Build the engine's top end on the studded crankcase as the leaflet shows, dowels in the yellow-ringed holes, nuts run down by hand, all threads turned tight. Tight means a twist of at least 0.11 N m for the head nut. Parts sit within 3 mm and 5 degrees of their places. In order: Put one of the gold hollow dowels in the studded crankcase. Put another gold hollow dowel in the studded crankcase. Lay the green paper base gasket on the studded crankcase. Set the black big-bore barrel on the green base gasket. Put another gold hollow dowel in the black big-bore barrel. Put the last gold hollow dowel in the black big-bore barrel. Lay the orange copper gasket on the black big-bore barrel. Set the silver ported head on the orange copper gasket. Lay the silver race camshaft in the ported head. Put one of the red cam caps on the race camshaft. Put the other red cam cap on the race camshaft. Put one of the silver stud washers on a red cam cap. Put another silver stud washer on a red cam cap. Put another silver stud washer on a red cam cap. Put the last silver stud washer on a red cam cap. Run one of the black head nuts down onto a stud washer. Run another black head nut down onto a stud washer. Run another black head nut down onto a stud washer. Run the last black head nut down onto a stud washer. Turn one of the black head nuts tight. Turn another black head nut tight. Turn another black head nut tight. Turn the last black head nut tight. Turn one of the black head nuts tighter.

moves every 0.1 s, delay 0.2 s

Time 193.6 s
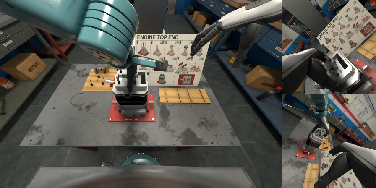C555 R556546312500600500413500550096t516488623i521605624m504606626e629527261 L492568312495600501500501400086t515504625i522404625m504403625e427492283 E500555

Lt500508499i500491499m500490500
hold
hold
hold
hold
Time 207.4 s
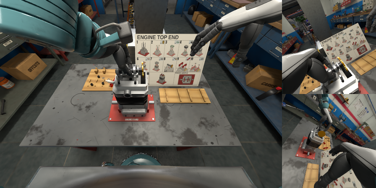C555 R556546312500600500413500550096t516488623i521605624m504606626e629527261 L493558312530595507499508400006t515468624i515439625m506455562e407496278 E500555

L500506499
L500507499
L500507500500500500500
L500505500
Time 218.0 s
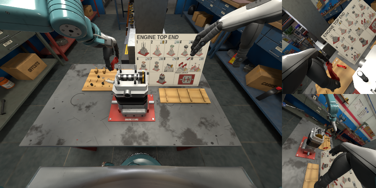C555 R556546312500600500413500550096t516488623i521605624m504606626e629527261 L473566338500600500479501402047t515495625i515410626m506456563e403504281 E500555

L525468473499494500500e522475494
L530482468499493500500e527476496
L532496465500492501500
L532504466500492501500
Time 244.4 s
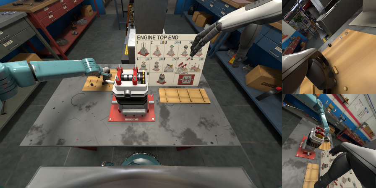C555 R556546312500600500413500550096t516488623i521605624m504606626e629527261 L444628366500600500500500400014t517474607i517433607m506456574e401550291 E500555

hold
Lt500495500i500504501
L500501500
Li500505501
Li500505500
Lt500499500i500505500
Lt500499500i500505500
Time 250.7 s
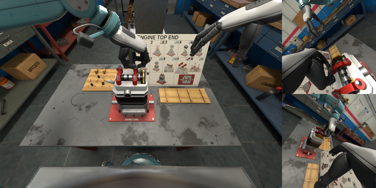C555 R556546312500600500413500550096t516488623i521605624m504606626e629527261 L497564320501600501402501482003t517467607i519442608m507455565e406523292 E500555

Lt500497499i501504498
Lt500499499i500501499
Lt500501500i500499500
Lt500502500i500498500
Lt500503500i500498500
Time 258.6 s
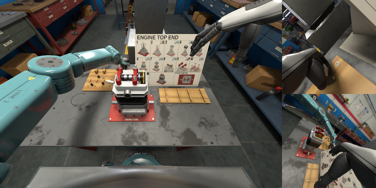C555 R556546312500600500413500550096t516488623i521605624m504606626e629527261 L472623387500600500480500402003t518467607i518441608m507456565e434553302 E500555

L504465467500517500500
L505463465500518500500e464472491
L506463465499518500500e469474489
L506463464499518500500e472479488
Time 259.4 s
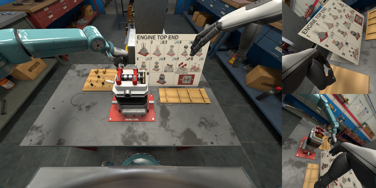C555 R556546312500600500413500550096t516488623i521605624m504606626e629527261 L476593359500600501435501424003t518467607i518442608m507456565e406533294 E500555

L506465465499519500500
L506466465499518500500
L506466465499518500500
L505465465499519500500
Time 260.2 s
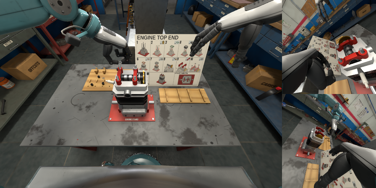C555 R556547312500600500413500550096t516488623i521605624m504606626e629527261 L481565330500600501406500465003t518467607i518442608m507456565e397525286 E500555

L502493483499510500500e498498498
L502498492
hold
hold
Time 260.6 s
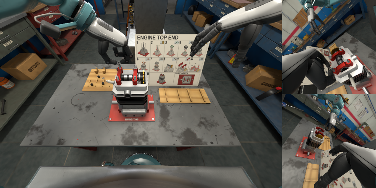C555 R556547312500600500413500550096t516488623i521605624m504606626e629527261 L482559320500600501402500482003t518467607i518442608m507456565e396523285 E500555

hold
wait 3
L500501500499500500500
L501502499498500501500
L501503499
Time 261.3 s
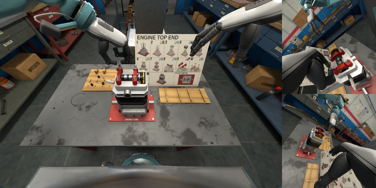C555 R556546312500600500413500550096t516488623i521605624m504606626e629527261 L483559320500600500402500482003t518467607i518441608m507456565e396523285 E500555

L500503499
L500504500
L500505500
L500505500
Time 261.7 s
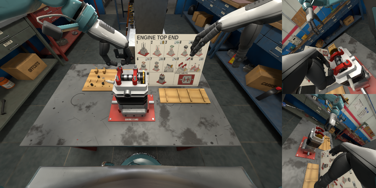C555 R556546312500600500413500550096t516488623i521605624m504606626e629527261 L483561320499600499402499482003t518467607i518441608m507456565e397523286 E500555

L500505500
L500505500
L500505500
hold
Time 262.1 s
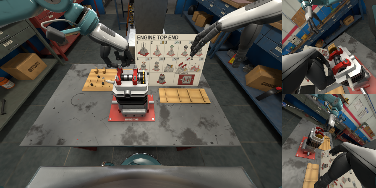C555 R556546312500600500413500550096t516488623i521605624m504606626e629527261 L483563320499600499402499482003t518467607i518441608m507456565e396524286 E500555

L500501500
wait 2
Lt500498499i500502499
Lt499500500i500501500
Lt500501500i500499500
Lt500502500i500498500
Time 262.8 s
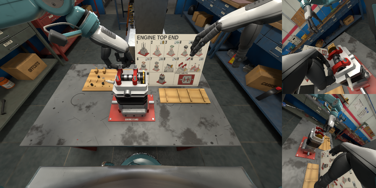C555 R556546312500600500413500550096t516488623i521605624m504606626e629527261 L483564320499600499402499482003t518467607i518441608m507456565e396524286 E500555

Lt500503500i499497500
Lt500506501i499492500m500500503
Lt500505500m500500506
Lt500503500m500500506
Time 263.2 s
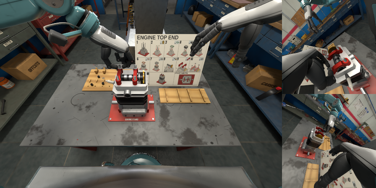C555 R556546312500600500413500550096t516488623i521605624m504606626e629527261 L483564320499600499402499482006t517469607i518440608m507456565e396524286 E500555

Lm500500505
Lm500500504
hold
hold
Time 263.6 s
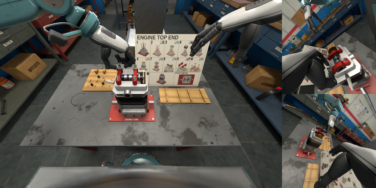C555 R556546312500600500413500550096t516488623i521605624m504606626e629527261 L483564320499600499402499482014t517473607i517433608m507456572e396524286 E500555

hold
hold
L500496500
L500488500
L500484504500498500500
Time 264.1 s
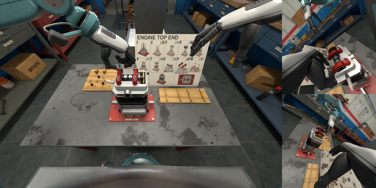C555 R556546312500600500413500550096t516488623i521605624m504606626e629527261 L483564320499600499402499482014t517473607i517433608m507456574e396524286 E500555

L499485510500495500500
L499493519500490500500
L499504528500486500500
L498512533500483500500e506499504
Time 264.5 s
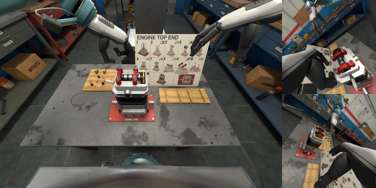C555 R556546312500600500413500550096t516488623i521605624m504606626e629527261 L483558323499600499403499477014t517473607i517433608m507456574e397522286 E500555

L498514535501482500500e507497504
L498514535501482500500
L498515535501482500500
L498515535501482500500
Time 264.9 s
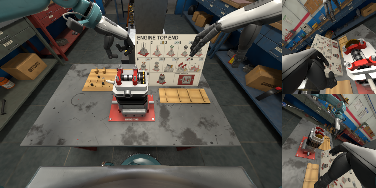C555 R556547312500600500413500550096t516488623i521605624m504606626e629527261 L482563339500600498413499450014t517473607i517433608m507456574e401522289 E500555

L498514534501481500500
L499514534501481500500
L499515535501482500500e518501510
L498515535501482500500e521500511
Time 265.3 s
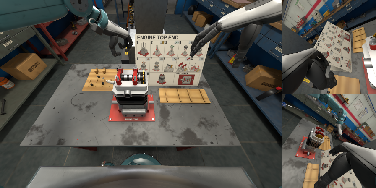C555 R556547312500600500413500550096t516488623i521605624m504606626e629527261 L481569352500600498428499431014t517473607i517433608m507456574e406523291 E500555

L498514535501482500500e522500510
L499520532501483500500e521507510
L499529529501485500500e521513511
L499539525501487501500
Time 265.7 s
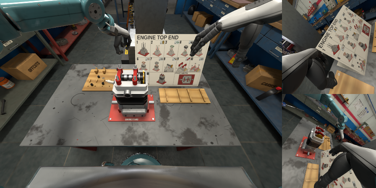C555 R556546312500600500413500550096t516488623i521605624m504606626e629527261 L480575367501600499449499414014t517473607i517433608m507456574e414523296 E500555

L499545520501489500500
L499549517501491500500
L499550517501491500500
L500550517501491500500e523528506
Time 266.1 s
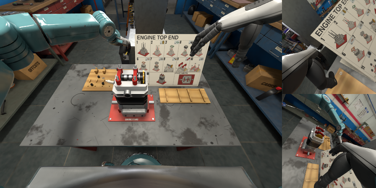C555 R556546312500600500413500550096t516488623i521605624m504606626e629527261 L479595378501600499467499406014t517473607i517433608m507456574e424534301 E500555

L500549516501491500500e527528505
L500544514501492501500
L500537512501494501500
L500525508501496500500
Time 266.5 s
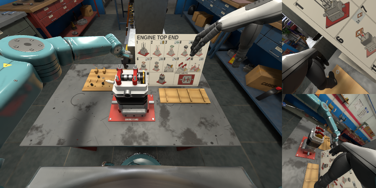C555 R556546312500600500413500550096t516488623i521605624m504606626e629527261 L479615385500600499479500402014t517473607i517433608m507456574e435546303 E500555

L500512504
hold
hold
hold
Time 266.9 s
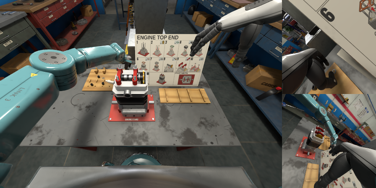C555 R556546312500600500413500550096t516488623i521605624m504606626e629527261 L479622387500600500483500401014t517473607i517433608m507456574e440552303 E500555

hold
L500507500
L500514500
L501516500499500500500
L501513500
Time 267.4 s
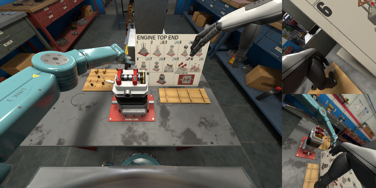C555 R556547312500600500413500550096t516488623i521605624m504606626e629527261 L479624387500600500483500401014t517473607i517433608m507456574e441553303 E500555

L500508500
hold
hold
hold
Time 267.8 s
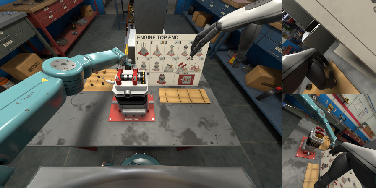C555 R556547312500600500413500550096t516488623i521605624m504606626e629527261 L479628388500600500483500401014t517474607i517433607m507456574e444557302 E500555

Lt500501500i500499501
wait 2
Lt500495500i500504501
hold
L500501499i500505501
Lt500497500i501505500
L500502499i501505500
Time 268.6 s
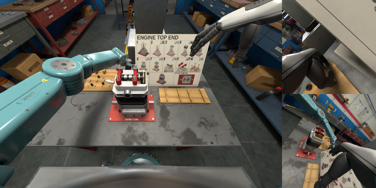C555 R556547312500600500413500550096t516488623i521605624m504606626e629527261 L479628388500600500483500401009t518470607i518436608m507456574e444557302 E500555

Lt500498500i501505500
Lt500498500i500505501
Lt500497500i500505501
Lt500500499i500501499
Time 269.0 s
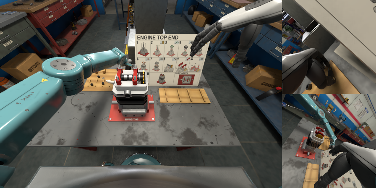C555 R556547312500600500413500550096t516488623i521605624m504606626e629527261 L479628388500600500483500401003t517468607i519442608m507456574e444557302 E500555

Lt501497497i501502497m500500497
L499502499
Lt501496498i501504499m500500497
Lm500500497
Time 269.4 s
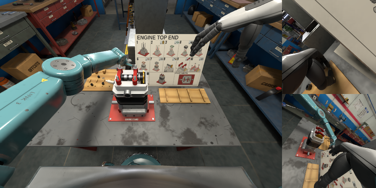C555 R556547312500600500413500550096t516488623i521605624m504606626e629527261 L479628387500600500483500401003t518468606i519442607m507456573e444557302 E500555

Lt499497499m500500497
Li500505498m500500497
Lm500500497
hold
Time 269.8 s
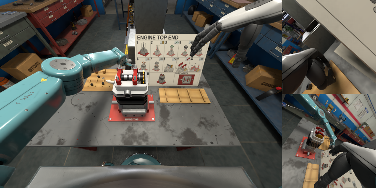C555 R556547312500600500413500550096t516488623i521605624m504606626e629527261 L479628387500600500483500401003t518467607i519442608m507456569e444557302 E500555

L500498500m500500497
L500495500
L500487499
L501477497500501500500
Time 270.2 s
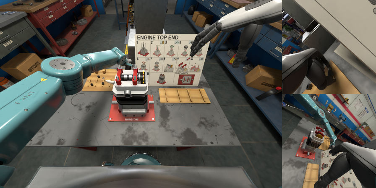C555 R556547312500600500413500550096t516488623i521605624m504606626e629527261 L479627387500600500483500401003t518467607i518442608m507456565e443556302 E500555

L501466495500503500500t500498498i501504498m500499500
L502457492500504500500i501503498m500500501
L502450490500505500500m500500502e478465500
L502447489500505500500e480465498
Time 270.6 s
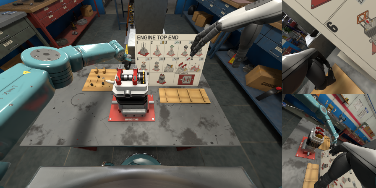C555 R556546312500600500413500550096t516488623i521605624m504606626e629527261 L480613385500600500479500402003t518467607i518442608m507456565e435546303 E500555

L502447489499505500500e484468496
L502447489499505500500i501504498e487472496
L503446490499505500500t500497499e490472494
L503447490499505500500i501505498m500500499e494473494
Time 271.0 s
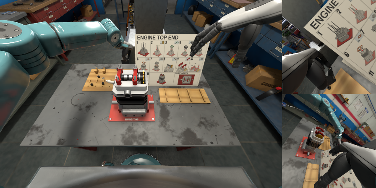C555 R556547312500600500413500550096t516488623i521605624m504606626e629527261 L481593381500600500473500404003t518467607i519442608m507456567e429535302 E500555

L504452485500507500500i500505498m500499498
L505461478500511500500t500497498
L506472470499514500500
L507483465499517500500
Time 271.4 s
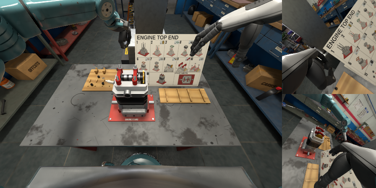C555 R556546312500600500413500550096t516488623i521605624m504606626e629527261 L482570374500600500461500408003t518467607i519442608m507455565e423522298 E500555

L508490461499519500500e478493490
L509491461500519500500
L509491461500519500500
L509492460499519499500
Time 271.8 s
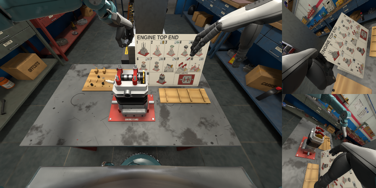C555 R556546312500600500413500550096t516488623i521605624m504606626e629527261 L485564359499600501441500419004t518467607i518442608m507455565e416519295 E500555

L509492460499519500500
L509492461499519500500
L509492461499519500500e491498495
L509492461499519500500e492498495
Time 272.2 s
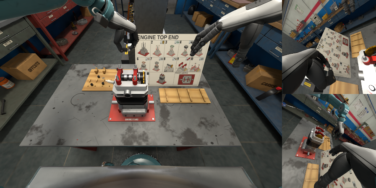C555 R556546312500600500413500550096t516488623i521605624m504606626e629527261 L490559340500600501419500442004t518467607i518442608m507455565e407519291 E500555

L509491461499519500500e494500497
L509493461499519500500e496502499
L509497461499519500500e496502499
L508504461499519500500e498503500
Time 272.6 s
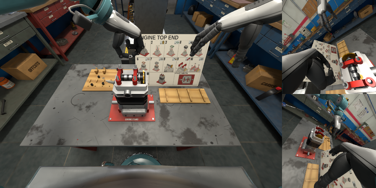C555 R556547312500600500413500550096t516488623i521605624m504606626e629527261 L494556323500600501406500467003t518467607i518442608m507455565e405518290 E500555

L508509464499517500500
L507510470499514500500
L505507480499510500500
L502503491
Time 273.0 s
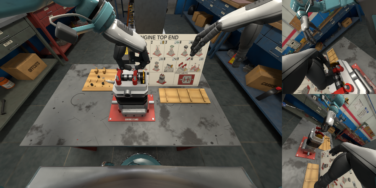C555 R556546312500600500413500550096t516488623i521605624m504606626e629527261 L497558308500600501400500492003t518467607i518442608m507455565e404520290 E500555

hold
hold
hold
hold
hold
